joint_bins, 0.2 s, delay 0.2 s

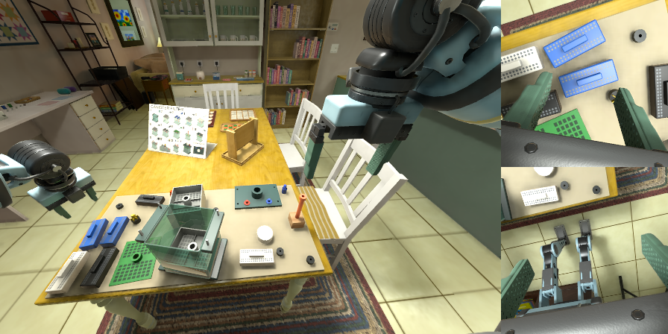R joints 123 42 -65 113 -67 115 -101, 388 -191 430, 0 0 -100, 0 -100 0, 110. L joints 123 61 -112 86 -102 77 87, 553 495 197, 16 27 -95, 86 -51 0, 64. Torso joints 452. Base. Camera 172 -8 618, 78 -7 -62, -9 -100 0

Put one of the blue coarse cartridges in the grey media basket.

128 128 128 128 128 128 128 255 103 108 130 83 136 121 154 149 128 128 128 128
